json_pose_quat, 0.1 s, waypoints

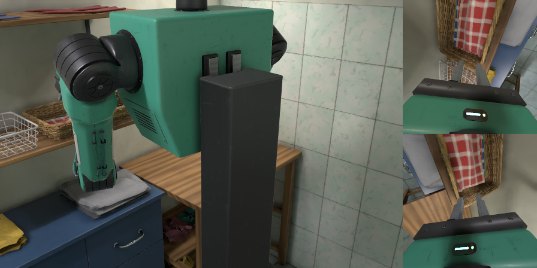R 679 -148 488, 60 11 -80, 79 13 61, 30. L 633 131 486, 60 9 -79, -78 -14 -61, 30. Base. Camera -685 542 894, 73 -56 -38, -61 -79 0
{"right": {"position": [0.679, -0.148, 0.488], "rotation": [0.204, 0.613, 0.723, 0.245], "gripper": 0.030}, "left": {"position": [0.633, 0.131, 0.486], "rotation": [0.241, -0.724, 0.611, -0.211], "gripper": 0.030}, "base": [0.000, 0.000, 0.000]}

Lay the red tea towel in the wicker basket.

{"right": {"position": [0.667, -0.151, 0.496], "rotation": [0.227, 0.604, 0.713, 0.275]}, "left": {"position": [0.621, 0.128, 0.496], "rotation": [0.267, -0.714, 0.603, -0.234]}}
